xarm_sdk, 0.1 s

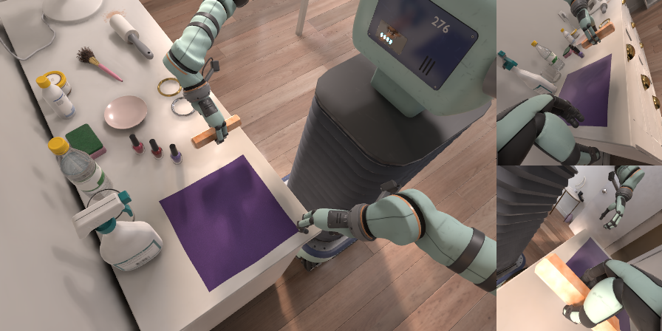R 412 -197 48, 0 0 -100, -1 100 0, 18, tips 13 23 104, 18 54 105, 3 54 105. L 365 153 82, 0 -1 -100, -71 71 0, 41, tips 12 -12 104, 18 -66 105, 4 -67 105. Base. Camera 610 224 718, -28 -39 -88, -83 55 2
right.set_servo_cartesian([412.2, -196.6, 47.8, 179.8, 0.1, -179.5])
right.set_gripper_position(189)
right.move_thumb(12.8, 23.2, 104.0)
right.move_index(18.4, 53.6, 104.8)
right.move_middle(3.3, 53.8, 105.0)
left.set_servo_cartesian([364.6, 153.1, 81.9, -179.8, -0.2, -135.1])
left.set_gripper_position(437)
left.move_thumb(12.4, -12.4, 104.3)
left.move_index(17.7, -66.5, 104.9)
left.move_middle(3.5, -66.5, 105.0)
base.move(0.0, 0.0, 0.0)

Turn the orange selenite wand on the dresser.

right.set_servo_cartesian([412.7, -195.8, 49.3, 179.8, 0.0, -180.0])
right.set_gripper_position(31)
right.move_thumb(14.0, 38.9, 99.7)
right.move_index(17.6, 43.7, 101.9)
right.move_middle(3.3, 47.4, 102.8)
left.set_servo_cartesian([364.7, 152.9, 81.9, -179.8, -0.2, -135.1])
left.set_gripper_position(444)
left.move_thumb(12.3, -11.8, 104.4)
left.move_index(17.6, -66.5, 104.9)
left.move_middle(3.6, -66.8, 104.5)
